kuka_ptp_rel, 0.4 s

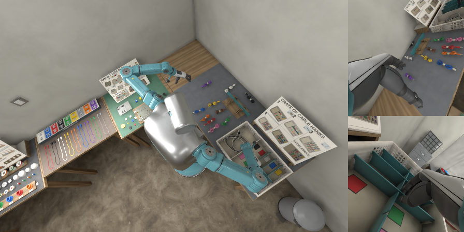R joints 63 68 -103 108 39 -92 155, 330 -479 59, 3 -9 -100, -13 -99 9, 4, tips 15 37 124, 21 56 125, 4 56 125. L joints 44 107 -45 133 99 -41 -4, 348 345 308, 0 0 -100, -83 56 0, 96, tips 15 12 123, 21 -106 124, 4 -106 125. Torso joints 374. Base. Camera -54 -335 1450, 12 39 -91, 76 -63 -17

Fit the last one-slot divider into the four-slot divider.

R: PTP_REL {A1 3.48, A2 3.91, A3 2.93, A4 6.59, A5 2.26, A6 -5.48, A7 -2.90}
R: GRIP(11.4)
R: SET_thumb({thumb_x 0.0, thumb_y -1.0, thumb_z 0.0})
R: SET_index({index_x 0.0, index_y 2.0, index_z 0.0})
R: SET_middle({middle_x 0.0, middle_y 2.6, middle_z 0.0})
